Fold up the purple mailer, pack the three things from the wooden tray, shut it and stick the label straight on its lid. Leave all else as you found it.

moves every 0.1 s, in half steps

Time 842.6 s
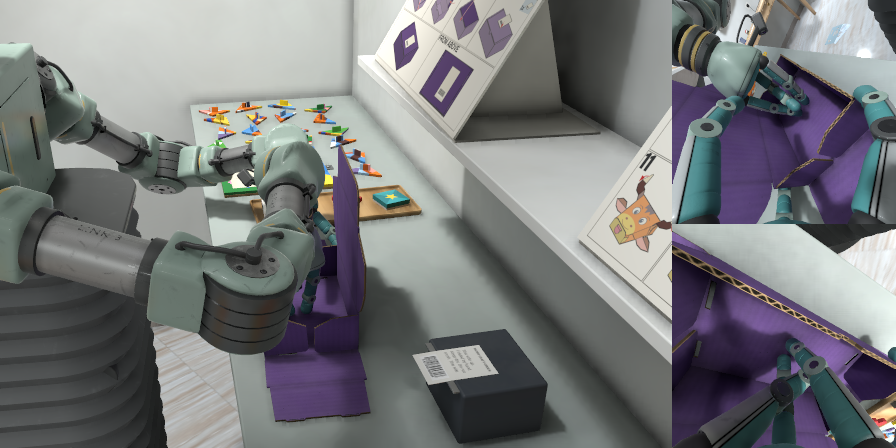C526 R485648485501599516486484598026t500534630i510506654m485509656e478595406 L484634508512534407412547506142t500587642i551470652m421455640e414633585

Ri514512503
Ri513513503
Ri514514503m499499500
Ri516516503
Ri516517503
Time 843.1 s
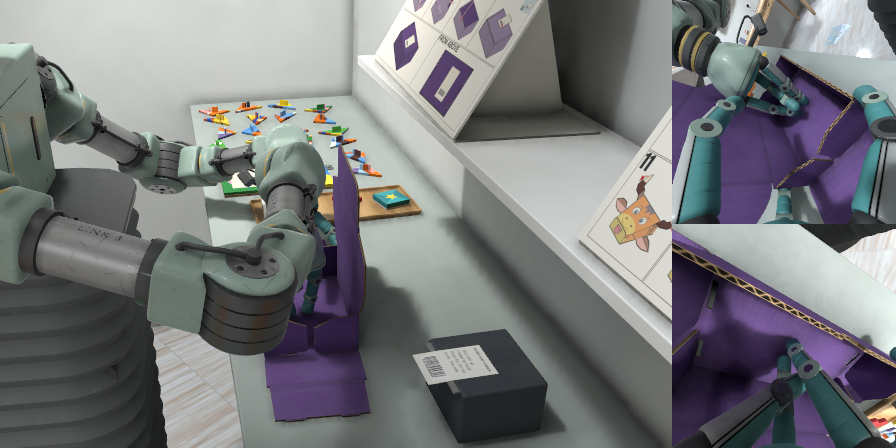C526 R486648485501599516486484598026t500534630i510507655m484509655e478595406 L484634508512534407412547506142t500587642i551470652m421455640e414633585

Ri516518503 Lt500494503
Ri517519503m499498500 Lm504505503
hold
Ri516519502 Lt500495502
Ri516520502m500498500
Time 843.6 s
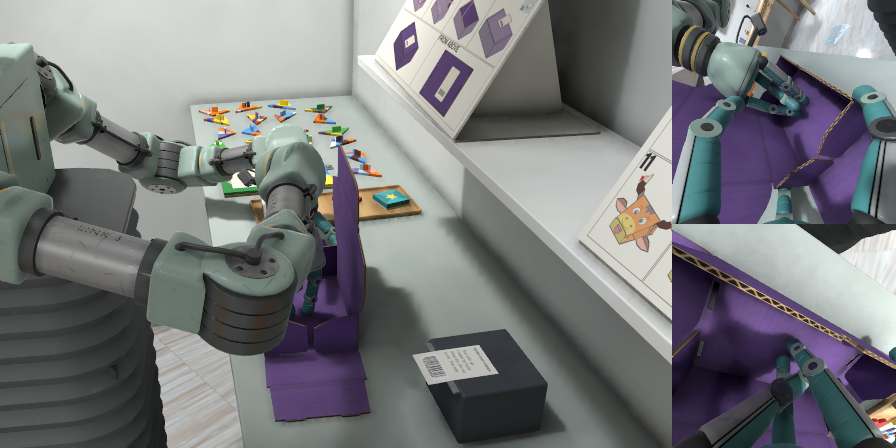C526 R486648484501599516486485598027t500534630i510508654m484508656e478595406 L484634508512534407412547506142t500587643i551470652m421455640e414633585

Ri517521502
Ri515520502m500498500 Lt500496502
Ri516522503
Ri514521503
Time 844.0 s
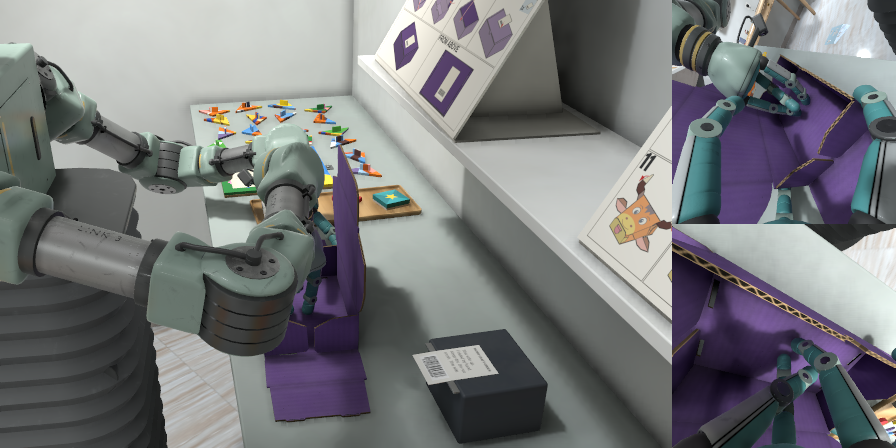C526 R486649485503599516485484598029t500534630i514512653m486508655e478595406 L484634508512534407412547506142t500587643i551470652m421455640e414633585

Ri514520503
Rm498499500 Lt500496502
Ri514514503 Lt500496501
Ri513512502m497499500 Lt500497501
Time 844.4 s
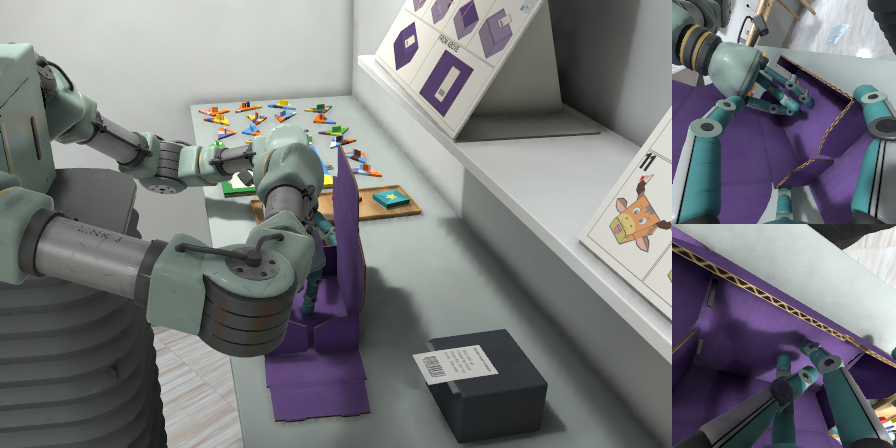C526 R486649485503599517485484598036t500534630i516523655m486507655e478595405 L485634508512534407412547506142t500588643i551470652m421455640e414633585

Lm504504502
Ri512506501m496500500
Ri509503501m497499500 Lt500496501
Ri507499501m496500501
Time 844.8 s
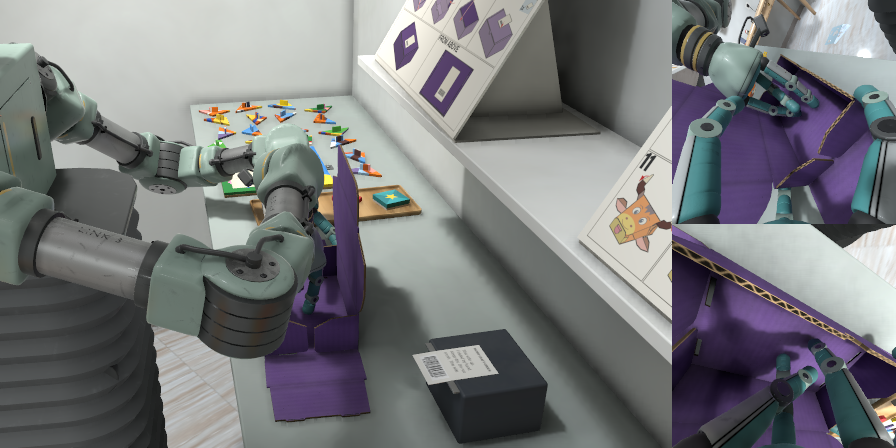C526 R486649485503598517485483597042t500534630i523531656m487507654e478595405 L485634508512534407412547506142t500588642i551470652m422456640e414633585

Ri505497501m495501502
Ri502492501
R494520492i499491501m495501502 Lt500496502
R499492489i499488501m496501501
